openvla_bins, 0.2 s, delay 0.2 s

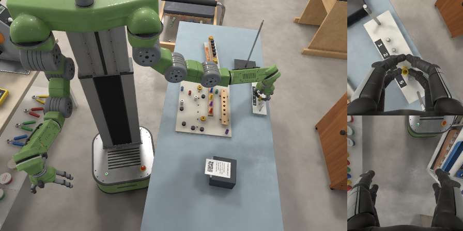R -521 298 1084, -5 58 82, 98 -12 14, 126, tips 18 -74 147, 18 74 147, -18 74 147, -18 -74 147. L 511 -119 1452, 17 33 93, 78 54 -33, 0, tips 18 8 146, 18 -5 146, -18 -14 146, -18 14 146. Base. Camera 1143, 5 -58 -82

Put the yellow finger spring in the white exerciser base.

128 128 128 128 128 128 255 128 128 128 128 128 128 128 128 128 128 128 128 128 128 128 128 128 128 33 128 138 129 128 115 130 128 120 130 128 135 129 128 128 128
